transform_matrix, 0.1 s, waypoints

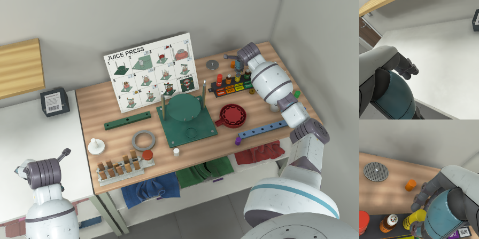R 359 -976 102, 0 9 -100, 21 -97 -9, 18, tips 22 38 153, 35 76 155, 8 78 154. L 808 -33 291, 0 0 -100, -100 0 0, 119, tips 21 14 152, 30 -130 154, 6 -130 154. Base. Camera 157 163 1406, 23 -48 -84, -91 -41 -1
right matrix: 0.979 0.206 -0.003 0.359 0.205 -0.974 0.093 -0.976 0.017 -0.091 -0.996 0.102; gripper: 0.018; thumb: 0.022 0.038 0.153; index: 0.035 0.076 0.155; middle: 0.008 0.078 0.154
left matrix: 0.000 -1.000 0.001 0.808 -1.000 0.000 0.000 -0.033 0.000 -0.001 -1.000 0.291; gripper: 0.119; thumb: 0.021 0.014 0.152; index: 0.030 -0.130 0.154; middle: 0.006 -0.130 0.154
base: 0.000 0.000 0.000

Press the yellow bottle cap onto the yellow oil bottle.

right matrix: 0.978 0.207 -0.005 0.359 0.207 -0.974 0.097 -0.976 0.016 -0.096 -0.995 0.101; gripper: 0.020; thumb: 0.022 0.037 0.153; index: 0.035 0.077 0.154; middle: 0.008 0.079 0.154
left matrix: 0.000 -1.000 0.000 0.808 -1.000 0.000 0.000 -0.034 0.000 0.000 -1.000 0.291; thumb: 0.021 0.013 0.152
base: 0.000 0.001 0.001
